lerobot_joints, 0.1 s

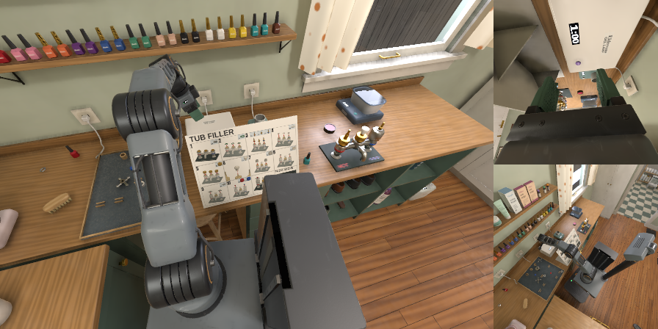R joints 82 40 67 -21 71 -90, 76 -572 254, -34 -8 -94, 25 -97 0, 65. Torso joints 579. Base. Head -95 52. Camera -67 91 739, -5 -61 -79, -100 9 0
{"j1.pos": 81.8, "j2.pos": 40.4, "j3.pos": 67.3, "j4.pos": -21.4, "j5.pos": 71.4, "j6.pos": -89.7, "grip.pos": 69, "t1.pos": 578.6, "forward.pos": 0.0, "left.pos": 0.0, "turn_left.pos": 0.0, "pan.pos": -94.9, "tilt.pos": 51.9}

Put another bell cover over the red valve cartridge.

{"j1.pos": 76.2, "j2.pos": 43.4, "j3.pos": 68.5, "j4.pos": -21.7, "j5.pos": 69.7, "j6.pos": -82.5, "grip.pos": 69, "t1.pos": 578.6, "forward.pos": 0.1, "left.pos": 0.0, "turn_left.pos": 0.0, "pan.pos": -94.8, "tilt.pos": 52.0}
